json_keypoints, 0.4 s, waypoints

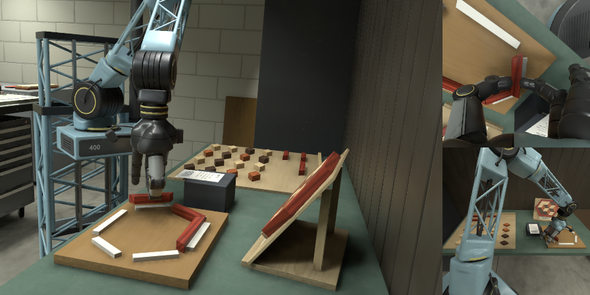R 656 -103 63, 0 1 -100, -93 37 1, 12, tips 0 -19 158, 30 108 169, 0 16 160, -30 107 169. Base. Camera 1388 -509 361, -76 62 -21, 62 78 6
{"arm": {"points": [656.8, -104.1, 183.3, 671.0, -109.3, 63.2, 641.5, -97.5, 63.4], "thumb": [0.0, -19.0, 158.0], "index": [30.3, 108.3, 169.2], "middle": [0.0, 16.2, 160.4], "ring": [-30.3, 107.4, 169.4]}, "base": [0.0, 0.0, 0.000]}

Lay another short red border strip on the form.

{"arm": {"points": [658.3, -103.5, 181.6, 667.1, -106.7, 61.6, 648.5, -99.3, 61.6], "thumb": [0.0, -16.6, 156.6], "index": [30.3, 108.2, 169.3], "middle": [0.0, 12.4, 158.8], "ring": [-30.3, 107.5, 169.3]}, "base": [-0.1, 0.0, 0.000]}
